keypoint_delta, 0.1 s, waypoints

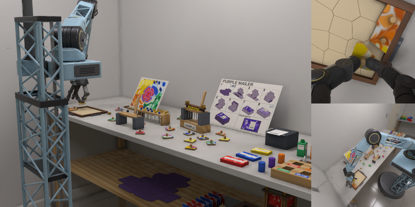R -525 503 2743, 0 100 0, -85 0 53, 7, tips 0 -17 176, 30 100 175, 0 14 178, -30 108 170. Camera 583, 0 19 98, 100 0 0

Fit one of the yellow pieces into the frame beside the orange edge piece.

R492501510495501508504501496t500507498i500500500m500489496r500500500
